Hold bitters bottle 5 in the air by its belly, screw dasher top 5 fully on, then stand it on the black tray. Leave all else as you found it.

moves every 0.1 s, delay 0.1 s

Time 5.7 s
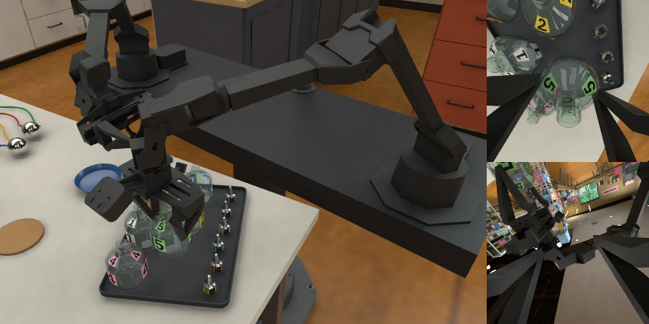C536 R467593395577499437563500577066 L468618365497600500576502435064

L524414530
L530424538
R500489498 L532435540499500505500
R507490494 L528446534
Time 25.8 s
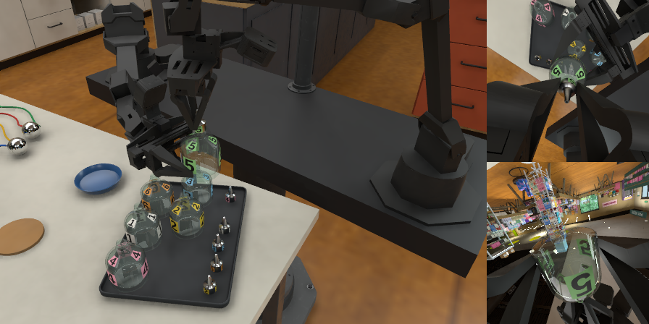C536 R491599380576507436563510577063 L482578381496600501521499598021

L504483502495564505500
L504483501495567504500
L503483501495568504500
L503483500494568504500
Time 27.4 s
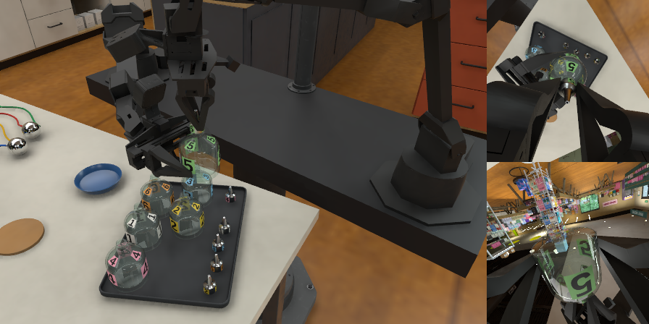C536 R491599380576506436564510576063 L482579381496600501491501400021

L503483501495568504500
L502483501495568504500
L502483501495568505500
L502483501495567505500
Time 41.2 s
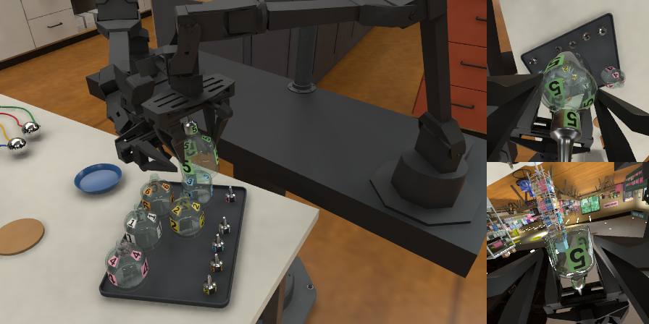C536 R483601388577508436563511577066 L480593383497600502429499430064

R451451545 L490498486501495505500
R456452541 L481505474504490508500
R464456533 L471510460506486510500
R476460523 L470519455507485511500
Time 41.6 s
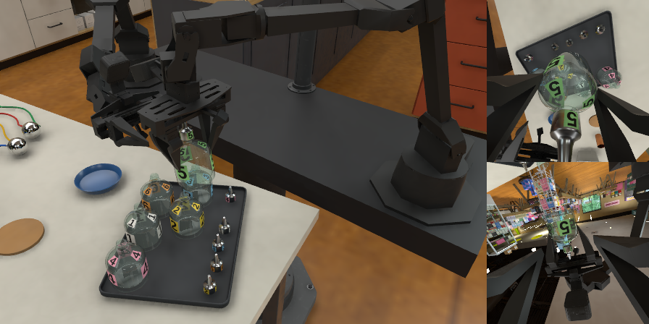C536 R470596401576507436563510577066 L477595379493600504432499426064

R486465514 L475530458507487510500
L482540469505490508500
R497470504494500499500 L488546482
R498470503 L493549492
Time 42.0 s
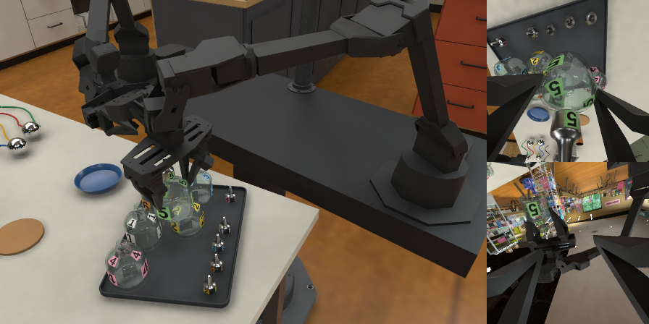C536 R466594405576506436564510577066 L470606367484598510443499418064

L496550498
L498545499
L498537499
L499525499
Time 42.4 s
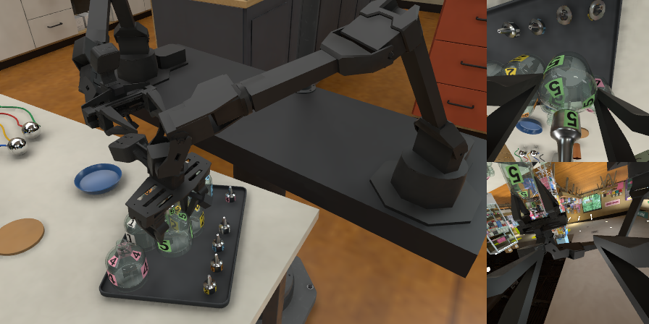C536 R466594405576507436564510577066 L469622366484598511444500417064

hold
hold
hold
L498496499
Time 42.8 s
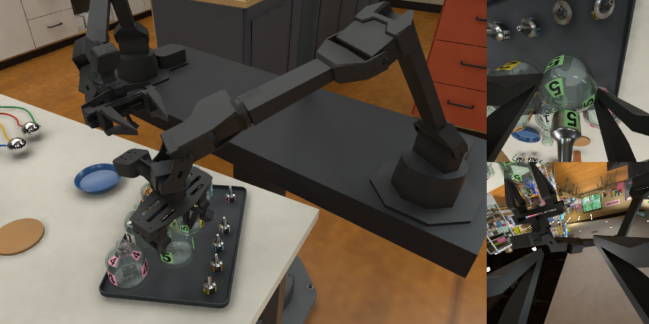C536 R466594405576507436564510577066 L469628367484598511444500417064

L497495498500500503500
L496494497499500506500
L497498497
L498506497
L499507498500499503500
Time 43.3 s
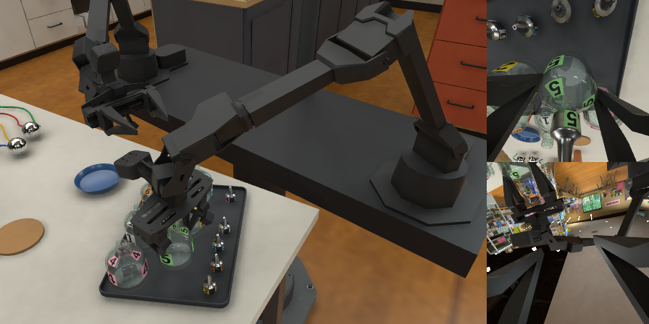C536 R466594405576507436564510577066 L469630367482598511444499417064

L499506498
L499505499
hold
hold
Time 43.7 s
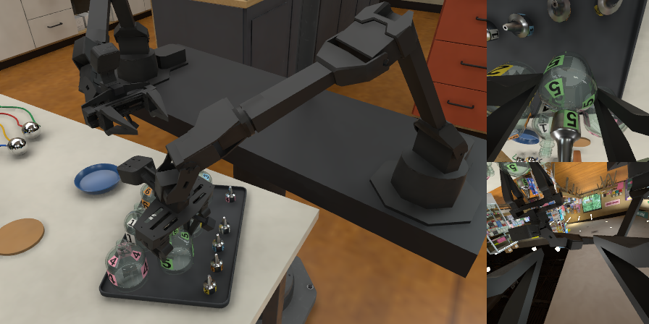C536 R466594405576506436564510577066 L469632366480597511444498417064

hold
L496488499499500503500
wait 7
L496488499499500503510
hold
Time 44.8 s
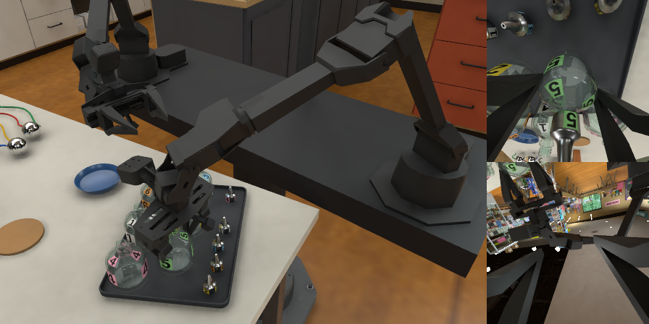C536 R466594405576506436564510577066 L469632366479597511444497417064

hold
L496480498499500502500
L494468496498499504500
L494458495497499505500
L494451495
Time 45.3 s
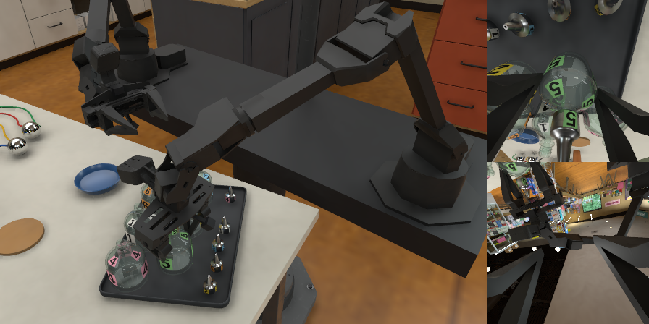C536 R466594405576506436564510577066 L469631366480597511444498417066

L495440496
L495431497
L496421497
L498410498
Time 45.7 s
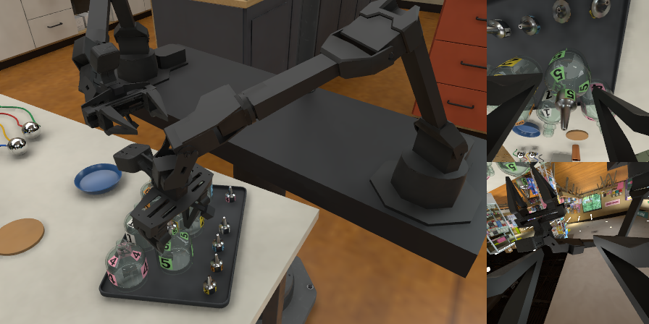C536 R466594405576506436564510577066 L469624366480598510445498417066

L500406499
L501407499
L501418499
L501431499
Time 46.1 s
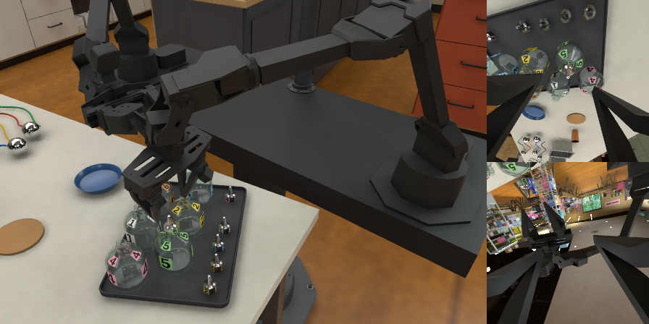C536 R465594405576506436564510577066 L469605366480597510445497417066

L501446499
L501458499
hold
hold
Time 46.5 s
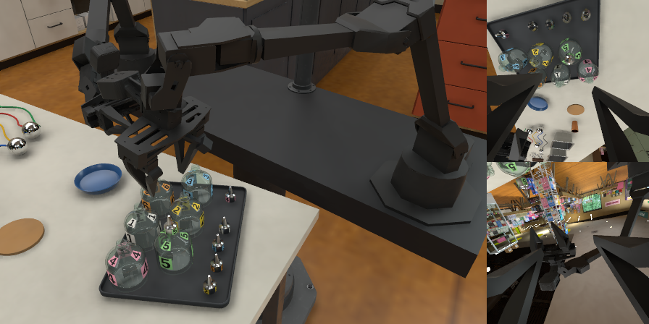C536 R465594405576506436564510577066 L469594366480597510445497417066

hold
hold
hold
hold
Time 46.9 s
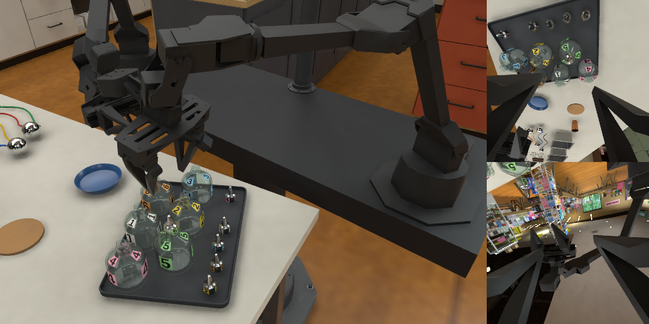C536 R465594405576506436564510577066 L469594366480597510445497417066

hold
hold
hold
hold
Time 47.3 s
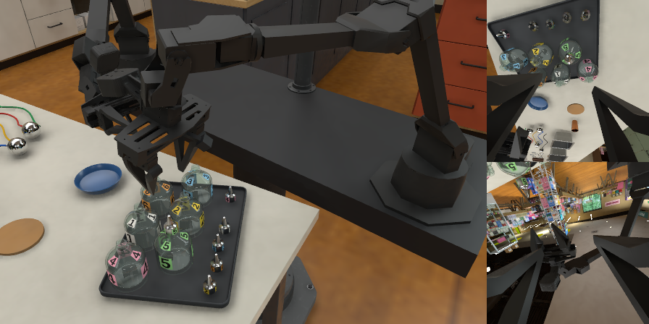C536 R465594406576506436564510577066 L469594366480597510445497417066

done
